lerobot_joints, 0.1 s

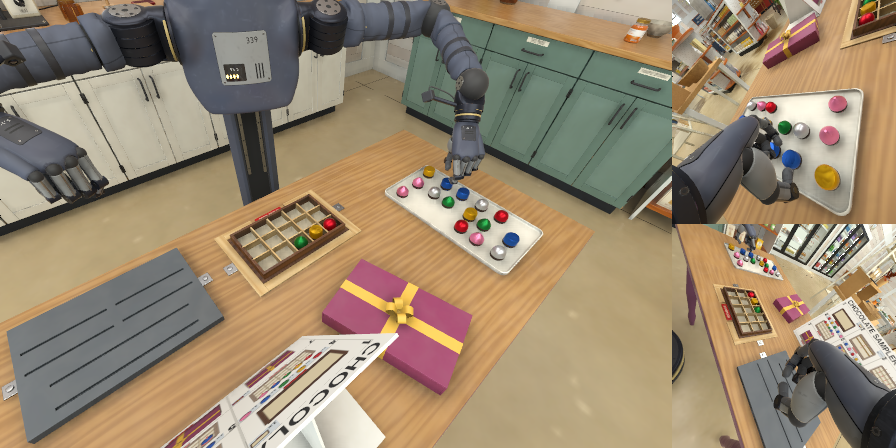R joints 80 70 -60 101 108 -78 -28, 500 -300 179, 0 0 -100, 50 87 0, 0, tips 17 35 107, 18 58 108, 7 43 74, -10 40 66, -21 39 60. L joints 69 95 -82 109 95 -41 -12, 450 445 24, 0 0 -100, -92 38 0, 22, tips 17 -21 107, 17 -72 108, 7 -43 74, -10 -40 66, -21 -39 60. Torso joints 641. Base. Camera 966 -67 515, -64 26 -72, 33 94 4
{"right_j1.pos": 80.2, "right_j2.pos": 69.6, "right_j3.pos": -60.5, "right_j4.pos": 100.9, "right_j5.pos": 108.2, "right_j6.pos": -77.9, "right_j7.pos": -28.2, "right_grip.pos": 0, "right_thumb_x.pos": 17.2, "right_thumb_y.pos": 35.2, "right_thumb_z.pos": 106.7, "right_index_x.pos": 18.3, "right_index_y.pos": 58.1, "right_index_z.pos": 108.1, "right_middle_x.pos": 6.5, "right_middle_y.pos": 43.1, "right_middle_z.pos": 73.9, "right_ring_x.pos": -10.1, "right_ring_y.pos": 40.1, "right_ring_z.pos": 65.8, "right_little_x.pos": -21.1, "right_little_y.pos": 38.8, "right_little_z.pos": 59.6, "left_j1.pos": 69.4, "left_j2.pos": 95.3, "left_j3.pos": -81.6, "left_j4.pos": 109.3, "left_j5.pos": 95.3, "left_j6.pos": -41.4, "left_j7.pos": -12.2, "left_grip.pos": 23, "left_thumb_x.pos": 16.5, "left_thumb_y.pos": -21.0, "left_thumb_z.pos": 106.9, "left_index_x.pos": 16.8, "left_index_y.pos": -72.3, "left_index_z.pos": 107.9, "left_middle_x.pos": 6.5, "left_middle_y.pos": -43.5, "left_middle_z.pos": 74.0, "left_ring_x.pos": -9.6, "left_ring_y.pos": -40.2, "left_ring_z.pos": 65.9, "left_little_x.pos": -21.4, "left_little_y.pos": -39.0, "left_little_z.pos": 59.5, "t1.pos": 641.3, "forward.pos": 0.0, "left.pos": 0.0, "turn_left.pos": 0.0}

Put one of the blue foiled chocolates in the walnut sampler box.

{"right_j1.pos": 80.2, "right_j2.pos": 69.6, "right_j3.pos": -60.5, "right_j4.pos": 100.9, "right_j5.pos": 108.2, "right_j6.pos": -77.9, "right_j7.pos": -28.2, "right_grip.pos": 1, "right_thumb_x.pos": 17.2, "right_thumb_y.pos": 35.2, "right_thumb_z.pos": 106.7, "right_index_x.pos": 18.2, "right_index_y.pos": 58.0, "right_index_z.pos": 108.1, "right_middle_x.pos": 6.5, "right_middle_y.pos": 43.9, "right_middle_z.pos": 73.8, "right_ring_x.pos": -10.2, "right_ring_y.pos": 40.4, "right_ring_z.pos": 65.3, "right_little_x.pos": -21.6, "right_little_y.pos": 39.5, "right_little_z.pos": 58.9, "left_j1.pos": 69.2, "left_j2.pos": 95.1, "left_j3.pos": -81.7, "left_j4.pos": 109.3, "left_j5.pos": 95.0, "left_j6.pos": -41.0, "left_j7.pos": -12.1, "left_grip.pos": 23, "left_thumb_x.pos": 16.6, "left_thumb_y.pos": -20.9, "left_thumb_z.pos": 107.0, "left_index_x.pos": 16.8, "left_index_y.pos": -72.3, "left_index_z.pos": 107.8, "left_middle_x.pos": 6.5, "left_middle_y.pos": -43.5, "left_middle_z.pos": 74.1, "left_ring_x.pos": -9.7, "left_ring_y.pos": -40.9, "left_ring_z.pos": 65.1, "left_little_x.pos": -21.2, "left_little_y.pos": -39.0, "left_little_z.pos": 59.5, "t1.pos": 641.3, "forward.pos": -0.2, "left.pos": 0.0, "turn_left.pos": 0.0}
